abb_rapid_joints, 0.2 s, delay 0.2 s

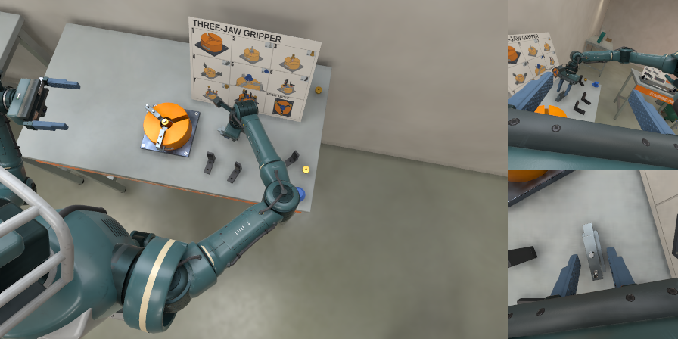R joints 69 40 -86 74 -89 65 -51, 541 -199 45, 4 30 -95, 99 -16 -1, 40. L joints 19 25 14 121 -72 85 -30, 393 160 362, 18 -98 -7, -98 -18 11, 110. Torso joints 491. Base. Camera 150 -385 1079, 25 7 -97, 23 -97 -1
T_ROB_R: MoveAbsJ [68.7,40.0,-85.6,74.1,-88.8,65.2,-50.7], vmax, fine, tool0;
T_ROB_R: g_MoveTo 39.6;
T_ROB_L: MoveAbsJ [19.1,24.9,13.9,120.8,-72.4,85.4,-29.9], vmax, fine, tool0;
T_ROB_L: g_MoveTo 110.0;
Set_torso [491.5];
Set_base [0.0,0.0,0.0];

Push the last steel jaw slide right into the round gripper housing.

T_ROB_R: MoveAbsJ [68.4,39.9,-85.6,74.0,-89.0,64.9,-50.8], vmax, fine, tool0;
T_ROB_R: g_MoveTo 0.0;
